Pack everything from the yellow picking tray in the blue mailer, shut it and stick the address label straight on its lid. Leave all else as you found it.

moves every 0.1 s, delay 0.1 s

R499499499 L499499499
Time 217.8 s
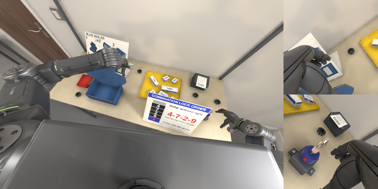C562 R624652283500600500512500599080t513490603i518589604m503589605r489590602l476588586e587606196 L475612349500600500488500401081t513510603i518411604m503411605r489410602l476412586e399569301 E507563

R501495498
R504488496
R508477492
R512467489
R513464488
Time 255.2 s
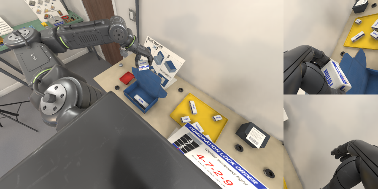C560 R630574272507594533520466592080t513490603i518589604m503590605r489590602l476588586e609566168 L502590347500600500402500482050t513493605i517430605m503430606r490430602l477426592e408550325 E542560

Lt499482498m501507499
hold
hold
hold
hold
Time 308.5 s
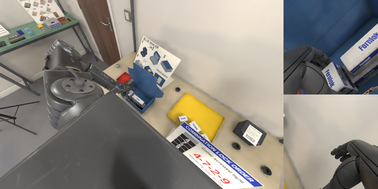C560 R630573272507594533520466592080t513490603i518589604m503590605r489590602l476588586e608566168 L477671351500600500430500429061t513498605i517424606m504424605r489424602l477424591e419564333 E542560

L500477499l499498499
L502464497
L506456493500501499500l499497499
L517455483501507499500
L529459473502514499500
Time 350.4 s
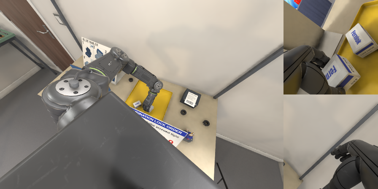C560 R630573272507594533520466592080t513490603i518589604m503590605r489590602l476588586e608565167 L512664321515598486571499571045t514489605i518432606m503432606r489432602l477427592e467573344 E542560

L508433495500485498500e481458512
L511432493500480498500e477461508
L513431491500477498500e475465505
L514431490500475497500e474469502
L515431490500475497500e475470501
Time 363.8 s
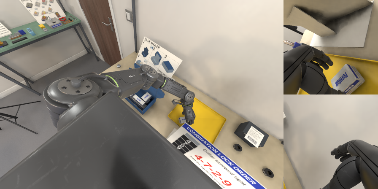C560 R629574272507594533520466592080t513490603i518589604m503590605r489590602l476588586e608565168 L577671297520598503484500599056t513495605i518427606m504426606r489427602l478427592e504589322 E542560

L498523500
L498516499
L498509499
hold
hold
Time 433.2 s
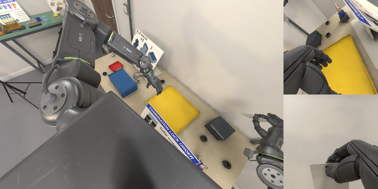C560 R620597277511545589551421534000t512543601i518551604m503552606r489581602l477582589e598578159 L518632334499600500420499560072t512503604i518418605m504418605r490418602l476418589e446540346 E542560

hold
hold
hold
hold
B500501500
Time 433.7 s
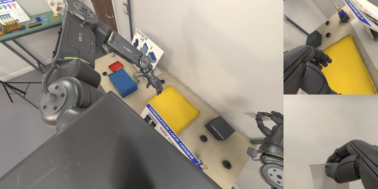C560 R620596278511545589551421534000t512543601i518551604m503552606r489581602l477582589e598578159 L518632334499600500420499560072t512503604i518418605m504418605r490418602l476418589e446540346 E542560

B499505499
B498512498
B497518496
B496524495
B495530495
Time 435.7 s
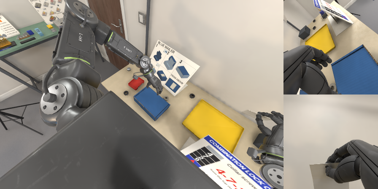C560 R620596278511545589551421533000t512543601i518551604m503552606r489581602l477582589e598578159 L518632334499600500420499560072t512503604i518418605m504418605r490418602l476418589e446540346 E542560

B490562488
B491559488
B492556489
B492553490
B492549491
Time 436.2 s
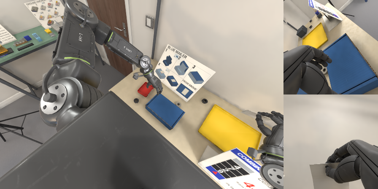C560 R620596278511545589551421534000t512543601i518551604m503552606r489581602l477582589e598578158 L518632334499600500420499560072t512503604i518418605m504418605r490418602l476418589e446540346 E542560

B493545492
B494540493
B494534493
B495528494
B496523496
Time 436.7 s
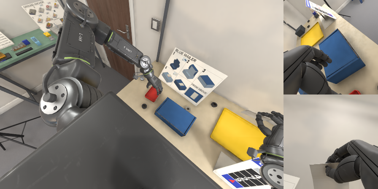C560 R620596277511545589551421534000t512543601i518551604m503552606r489581602l477582589e599578158 L519632333499600500420499560072t512503604i518418605m504418605r490418602l476418589e447540346 E542560

B497517497
B498511498
B500505499
hold
hold
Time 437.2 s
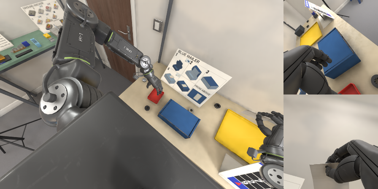C560 R620596277511545589551421534000t512543601i518551604m503552606r489581602l477582589e599578158 L519632334499600500420499560072t512503604i518418605m504418605r490418602l476418589e446540346 E542560

hold
hold
hold
hold
hold
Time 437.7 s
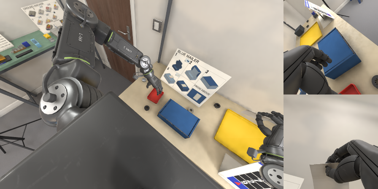C560 R620596278511545589551421534000t512543601i518551604m503552606r489581602l477582589e598578159 L518632334499600500420499560072t512503604i518418605m504418605r490418602l476418589e446540346 E542560

hold
hold
L501500498
L504500496500502500500e505504502
L510502493500505500500e510509503
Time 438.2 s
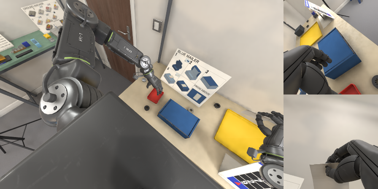C560 R620596278511545589551421534000t512543601i518551604m503552606r489581602l477582589e598578159 L519632333499600500421499561072t512503604i518418605m504418605r490418602l476418589e446540346 E542560

L518504489501509501500e515516505
L526506484501511501500e520524506
Re500501501 L534507480501512500500e525532505
L540508476501512499500e527540502
L543509475501510498500e527546500
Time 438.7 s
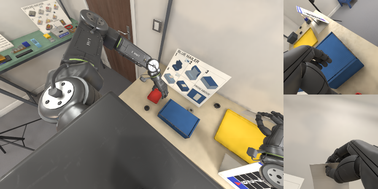C560 R620596278511545589551421534000t512543601i518551604m503552606r489581602l477582589e598578159 L530635327498600502431497572072t512503604i518418605m504418605r490418602l476418589e455550348 E542560

L544509476502506498500e525553495
L544508479501501497500e521557491
L541508484501496497500e516559486
L535509490500491497500e511558482
L527509497499488498500e506554479
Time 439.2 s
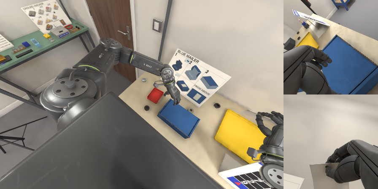C560 R620596277511545589551421534000t512543601i518551604m503552606r489581602l477582589e598578159 L550639318500600503431498572072t512503604i518418605m504418605r490418602l476418589e464573344 E542560

L519510502499486499500e502548479
L512510505499486500500e500539480
L506509506499488501500e499530483
L502506505499492501500e499519488
L500504503500495500500
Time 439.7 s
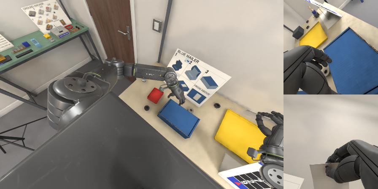C560 R620596278511545589551421534000t512543601i518551604m503552606r489581602l477582589e598578159 L554643320499600500420499561072t512503604i518418605m504418605r490418602l476418589e464589337 E542560

hold
hold
hold
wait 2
L499498500
L498495500
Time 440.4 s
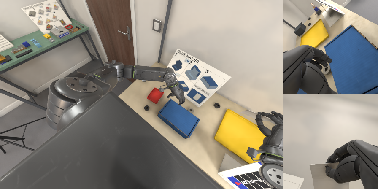C560 R620596278511545589551421533000t512543601i518551604m503552606r489581602l477582589e598578159 L554643321499600501419499559072t512503604i518418605m504418605r490418602l476418589e464590336 E542560

L498495500
hold
hold
hold
R488505503501500501500 L503502499t500496500i500503500m500503500r500503500l500502501
R477513506503499502500 L507506498t500490500i500509500m500508500r500509500l501507503
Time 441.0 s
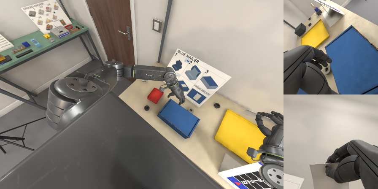C560 R620596278511545589551421533000t512543601i518551604m503552606r489581602l477582589e597579159 L554642321499600501419499559072t512503604i518418605m504418605r490418602l476418589e464590336 E542560

R464524510505498503500 L512511497t500487500i500512500m500512500r500513500l501511503
R455531513506498503500 L515515496t500487500i500512500m500512500r500512500l500511502
R450535515507498503500 L514516496t500496500i500502500m500501500r500506500l500505500
R447537515507497503500 L512513496t501486499i500507500m500503500r500505500l500504499
R447537515507497504500 L507508497t500498500i500504500m500504500l500502500
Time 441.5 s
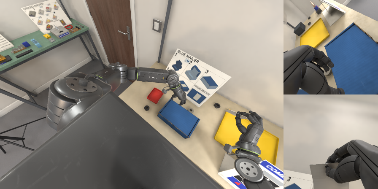C560 R604608283507538592554421528000t512543601i518551604m503552606r489581602l477582589e588596164 L560648320499600501419499559045t512488604i517431605m504430605r490432602l477431592e470593334 E542560

R446537515507497504500 Lt501491499i500507499m500505499r500502500
R446537515507497504500 Lt500504500i500501500m500503500
R446537516507497504500 Li500499500
R447537516507497504500e475529527
R450538515507497504500e476526529
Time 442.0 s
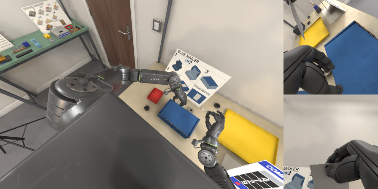C560 R581623290502528596557421522000t512543601i519551604m503552606r489581602l477582589e576611173 L562649319499600501419499559037t513485604i517436605m504435605r490435602l477433592e472593333 E542560

R459540512505498503500e480521528
R470540508504498502500
R483536504
R492529501
R497518499
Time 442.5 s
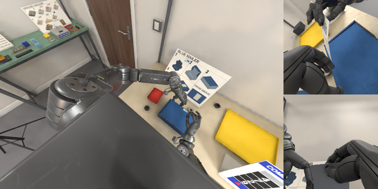C560 R568639294499521598559422518000t512543601i519551604m503552606r489581602l477582589e570617183 L562649319499600501419499559038t513486604i517435605m504435605r490435602l477433592e472593333 E542560

hold
R500502499
hold
hold
hold
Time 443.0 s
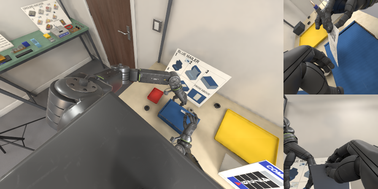C560 R567643294498521598559422518000t512543601i519551604m503552606r489581602l477582589e569618184 L562649319499600501419499559038t513486604i517435605m504435605r490435602l477433592e471593333 E542560

hold
L500500499
L500501499
hold
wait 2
R498504500501501501500
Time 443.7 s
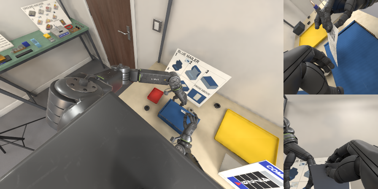C560 R567643294498521598559422518000t512543601i519551604m503552606r489581602l477582589e569618184 L562649319499600501419499559038t513486604i517435605m504435605r490435602l477433592e472593333 E542560

R497509499502502502500
R495514497
R493517493
R490520490501501500500
R489521488
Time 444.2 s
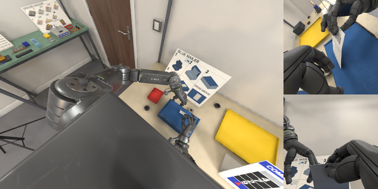C560 R566648293500519598561422515000t512543601i519551604m503552606r489581602l477582589e566619186 L562649319499600501419499559038t513486604i517435605m504435605r490435602l477433592e472593333 E542560

R489522488
R490521488
R491521491
R493519492499500500500
R495516494
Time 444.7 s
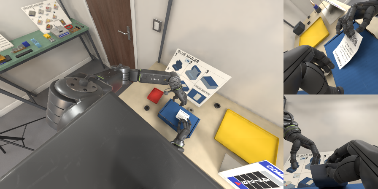C560 R562658288500519598561422515000t512543601i519551604m503552606r489581602l477582589e562621188 L562649319499600501419499559038t513486604i517435605m504435605r490435602l477433592e472593333 E542560

R496513495
R497508497
hold
hold
hold
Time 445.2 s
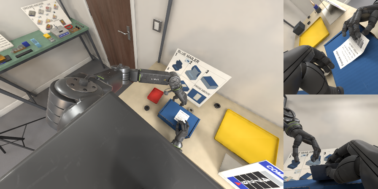C560 R561661287500519598561422515000t511543601i518551604m503552606r489581602l477582589e560622190 L562649319499600501419499559038t513486604i517435605m504435605r490435602l477433592e472593333 E542560

L505502493
L512506487
L519509479
L524512474
L527513470
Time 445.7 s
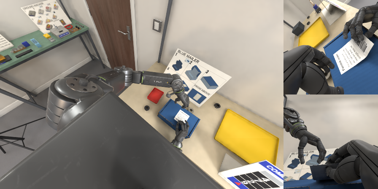C560 R561661287500520598561422515000t511543601i518551604m503553606r489581602l477582589e560622190 L567652313499600500419499559038t513486604i517435605m504435605r490435602l477433592e478595330 E542560

L527514470
L521515476
L514517483
L507517491
L502515495
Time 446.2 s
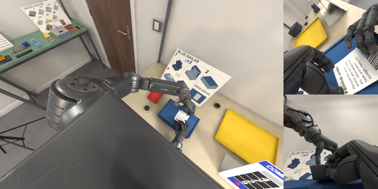C560 R561661288500520598561422515000t511543601i518551604m503553606r489581602l477582589e560622190 L576659304499600501419499559038t513486604i517435605m504435605r490435602l477433592e486599324 E542560

L499511498
L499508499
hold
hold
hold
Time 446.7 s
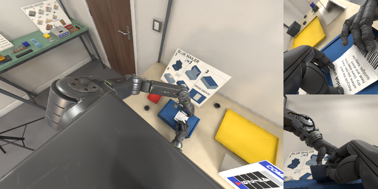C560 R561661288500519598561422515000t511543601i518551604m503553606r489581602l477582589e560622190 L576663304500600501419499559038t513486604i517436605m504436605r490435602l477433592e487600323 E542560

Rt501501499i500497499m500498499
Rt500501500i500499500m500499500
Rt500499500i500501500m500501500r500501500
Rt500499500i500502500m500502500r500502500l500501499 Lm499499500
Rt500498500i500502500m500502500r500503500l500502499
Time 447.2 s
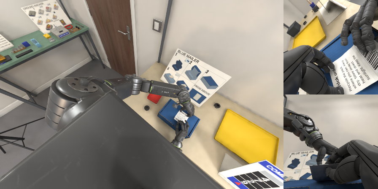C560 R561661288500519598561422515000t511542601i519552604m503554607r489582602l477582589e560622190 L576663304500600501419499559038t513486604i517436605m504436605r490435602l477433592e487600323 E542560

Rt500498500i500502500m500502500r500502500
Rt500498500i500501500r500499500l500501500 Lm500499501
Ri500498500r500497500l500498501
Rt500498501i500497500r500496500l500497502
R500498500i500497500r500496500l500496502
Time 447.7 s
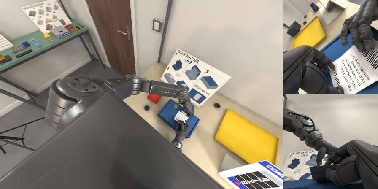C560 R561661288500520598561422515001t511540601i519552604m503555607r489581602l476582589e560622190 L576663304500600501419499559038t513486604i517435605m503435605r490435602l477433592e487600323 E542560

R499496499i500498500r500496500l500496502
R494495495r500496500l500497501
R490495489r500496500l500497501
R489496484499501499500r500495500l500497501
R491497481496503497500t501496500m500499499r500495500l500497501
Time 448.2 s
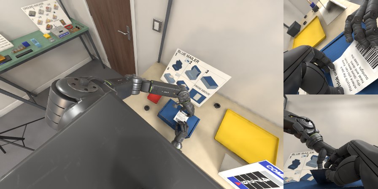C560 R558660285501520598561422515002t511538602i519550604m503556607r489575602l476577591e560621186 L576663304500600501419499559038t513486604i517435605m503435605r490435602l477433592e487600323 E542560

R499497481492506494500t501492501i499502500m500498499r500495500
R507497483488509491500t501491502i499502501r500495500l501498500e502493476
R512497484485511490500t501492502i499502501r500495500l500497500
R514497485484511489500r500495500l500497500
R515497487484511489500t501497501i500501500m501499500r500495500l500497500
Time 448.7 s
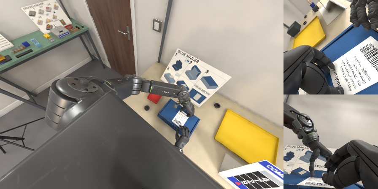C560 R562659277518538591553419524013t512528604i517552605m503554606r489566602l477571592e560618176 L576663304500600501419499559038t513486604i517435605m503436605r490435602l477433592e487600323 E542560

R516497490484511488500r500495500l500497500
R516497496485512488500r500496500l500496500
R517497500485512489500r500496500l500496500
R517497505484512489500r500496500l500496500 Lm499499501
R517497509484512489500r500495500l500496500
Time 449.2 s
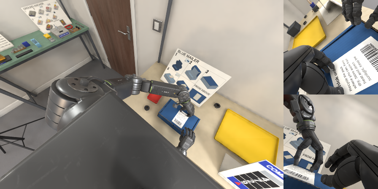C560 R570659276537552577545417533014t513526605i518553605m504553606r489560602l477566592e555617171 L576663304500600501419499559038t513486604i517435605m503436605r490435602l477433592e487600323 E542560

R517497511484511489500r500495500l500495500
R515499511485511489500r500495500l500495500
R511503508489508492500l500495500 Lm500498501
R507507505l500496500
R503509502l500496500
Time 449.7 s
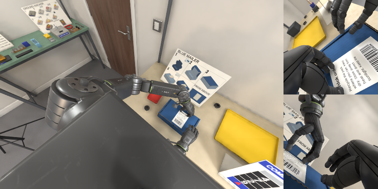C560 R576659279554559561540419543014t513526605i518553605m504553606r489554602l477559592e549620175 L576662304500600501419499559038t513486604i517435605m503435605r490435602l477433592e487600323 E542560

R501508501l500496500
R500505500
hold
R499501499t500499500
Rt500498500 Lm500498500
hold
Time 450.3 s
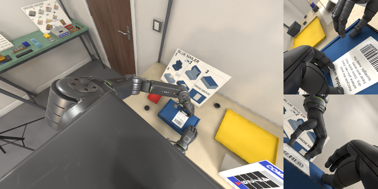C560 R577662279554559560540419543012t513528604i518553605m504553606r489553602l477555592e549620176 L576663304500600501419499559038t513486604i517435605m503435605r490435602l477433592e487600323 E542560

Rt500497500
L497501497m500499501
Rt500496501 L494501493
L489501488
Rt500495501 L485501483m501499501
L482501480
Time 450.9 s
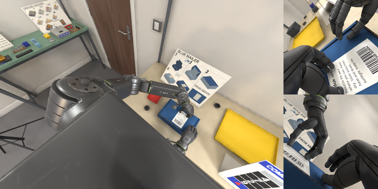C560 R576662279554559560540419543012t513528604i518553605m504553606r489553602l477555592e549620176 L573663301500600501419499559038t513486604i517435605m503435605r490435602l477433592e484601323 E542560

L481502479
Rt499494501 L481502478
L480502478e486503501
L480502478
Rt499494502 L480502478
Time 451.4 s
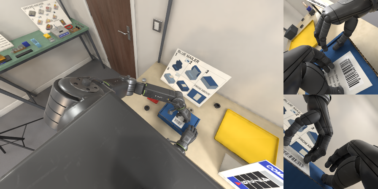C560 R577662279554559560540419543013t513527604i518553605m504553606r489553602l477555592e549620176 L565663292500600501419499559038t513486604i517435605m504435606r490435602l477433592e478603324 E542560

Rt499493502 L480502482
L480502492
L483501502
L487501510
Rt499492501 L495501516m500501499
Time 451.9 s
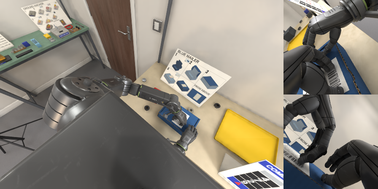C560 R577662279554559560540419543013t513527605i518553605m504553606r489553602l477555592e549620176 L559663291500600501419500559039t513486604i517435605m504433606r490435602l477433592e472604324 E542560

L504501519m499502499
L512500520
Rt500491501 L516499520m499501500
L517499520
L518499520m500500501
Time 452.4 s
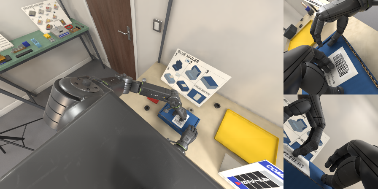C560 R577662279554559560540419543013t513527604i518553605m504553606r489553602l477555592e549620176 L564663300499600500419499559038t513486604i518435605m503436605r490435602l477433592e475602326 E542560

L517499520
L517499520
L516499519
Rt500491502 L514500516
L510500511m500498501
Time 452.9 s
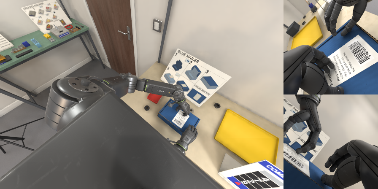C560 R577662279554559560540419543013t513527604i518553605m504553606r489553602l477555592e549620176 L570663307499600500419499559038t513486604i517435605m503437605r490435602l477433592e482600325 E542560

hold
Rt500490501 L502500502
Lm499497501
hold
Lm499497501
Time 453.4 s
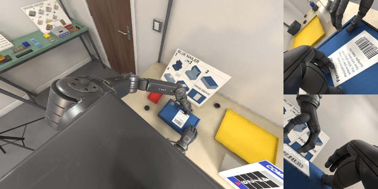C560 R577662279554559560540419543014t513526604i518553605m504553606r489553602l477555592e549620176 L572663309499600501419499559038t513486604i517435605m503436605r490435602l477433592e484600325 E542560

R499499499t499487501i500503500m500503499r500503500l500503500 L499498499t500503500i500497500m499494501r500497500l500497500
R499490499t500480501i500509500m500509500r500508500l500509500e503498496 L499487499t500508500i500491500m499487500r500491500l500492499e499493507
R499479499t500472499i500514500m500513500r500513500l500511500 L499473499t500514500i500486500m500482500r500486500l500490498
R499465497t500470497i500514500m500514500r500511501l500514500 L494457501t500513500i500488500m501488499r500488500l500491498
R499455494t500476496r500510500l501510500 L487449503m501495499
R498453482t500498500i500505500 L470453509i500497500r500497500
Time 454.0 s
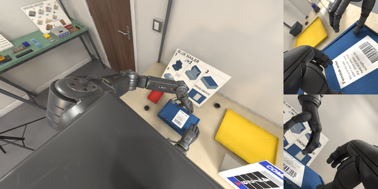C560 R576652278554559560540420544061t513495602i518569605m504569605r489568603l476571592e548619171 L570651309500600501419499559069t513501604i518421605m503419605r490420602l477420590e480595330 E542560

R498456469t501511502i500502500 L453463514m500501500l500498499
R497462457t500514502e508474456 L442472518
R497468450 L437477519
R497472447 L435480519
R497474447t500502500 L436481519
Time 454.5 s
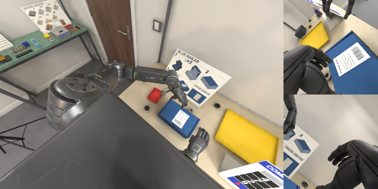C560 R576637264554559560540420544051t513507604i518571605m504570605r489571602l477573592e551607153 L551639316500600501419499559070t513502604i518419605m503420605r490419602l477420590e458587338 E542560

R497477453 L443483517
R498482462 L453487514
R499489476 L469492509
hold
R500498496
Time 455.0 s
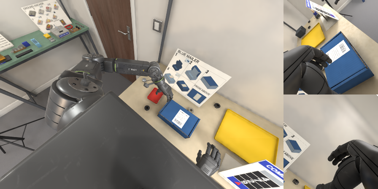C560 R575630248554559560540419544050t513508604i518571605m504570605r489571602l477573592e556595142 L531633322500600501419499559070t513502604i518419605m503420605r490419602l477420590e441580338 E542560

hold
L500499500
hold
hold
hold
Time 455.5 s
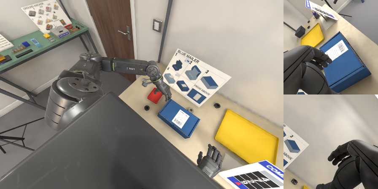C560 R575629247554559560540419543050t513508604i518571605m504570605r489571602l477573592e556595142 L531633323499600501419499559070t513502604i518419605m503420605r490419602l477420590e441580338 E542560

hold
hold
hold
hold
hold
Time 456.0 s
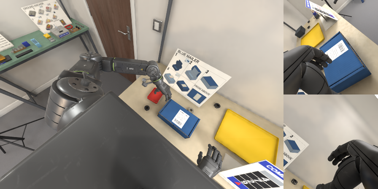C560 R575629247554559560540419543050t513508604i518571605m504570605r489571602l477573592e556595142 L531633323499600501419499559070t513502604i518419605m503420605r490419602l477420590e441580338 E542560

hold
